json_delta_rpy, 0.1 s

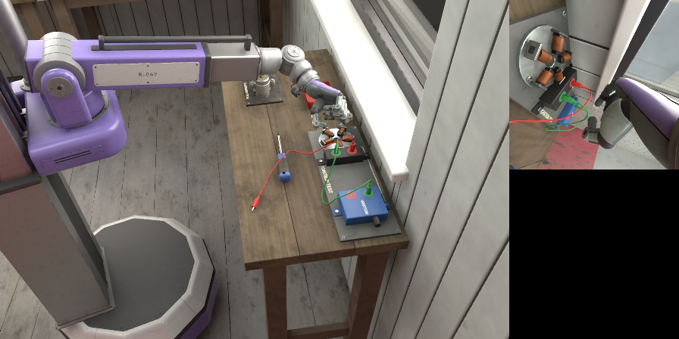R 658 -264 115, -38 -82 -42, 91 -42 0, 8, tips 17 29 104, 18 67 105, 6 36 85, -8 31 77, -18 32 69. Camera 175 -1084 950, 21 66 -72, 93 -36 -6

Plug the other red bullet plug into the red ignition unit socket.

{"arm": {"position": {"x": -7.0, "y": -1.9, "z": 5.6}, "rotation": {"roll": 2.8, "pitch": -1.9, "yaw": -5.1}}}
